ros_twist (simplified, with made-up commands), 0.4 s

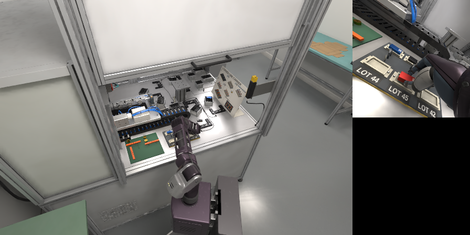R 150 -688 52, 22 4 -98, 50 -86 8, 7, tips 13 26 104, 13 54 107, 6 38 54, -9 36 48, -18 35 44. Base. Camera 49 358 1252, 11 -71 -69, -99 -15 0

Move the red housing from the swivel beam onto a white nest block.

twist: {linear: {x: 0.003, y: 0.004, z: -0.015}, angular: {x: 0.01, y: -0.03, z: -0.03}}
gripper: {position: 0.000}
thumb: {thumb_x: 0.000, thumb_y: 0.000, thumb_z: 0.000}
index: {index_x: 0.000, index_y: 0.000, index_z: 0.000}
middle: {middle_x: 0.000, middle_y: 0.000, middle_z: 0.000}
ring: {ring_x: 0.000, ring_y: 0.000, ring_z: 0.000}
little: {little_x: 0.000, little_y: 0.000, little_z: 0.000}
cmd_vel: {linear: {x: 0.000, y: 0.000}, angular: {z: 0.000}}
